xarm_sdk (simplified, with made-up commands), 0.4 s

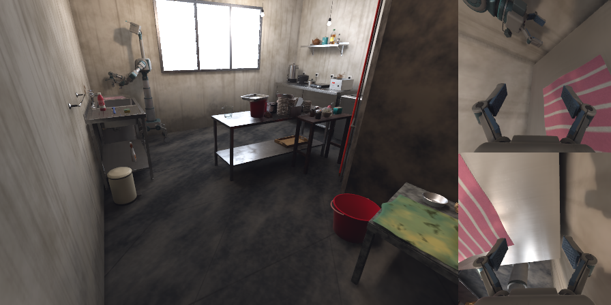R 546 -146 1018, 0 0 -100, 0 -100 0, 96. L 457 90 1067, 67 -69 -27, -46 -11 -88, 96. Base. Camera 47 4325 1537, -32 -86 -40, -94 35 0
right.set_servo_cartesian([545.5, -146.4, 1017.6, 179.9, 0.1, 0.0])
right.set_gripper_position(850)
left.set_servo_cartesian([456.6, 89.7, 1066.6, -106.8, -23.4, -129.0])
left.set_gripper_position(850)
base.move(0.0, 0.0, 0.0)

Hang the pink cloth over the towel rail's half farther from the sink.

right.set_servo_cartesian([545.6, -146.2, 1017.6, 180.0, 0.0, 0.0])
left.set_servo_cartesian([376.4, 41.4, 1035.5, -116.2, 9.2, -172.7])
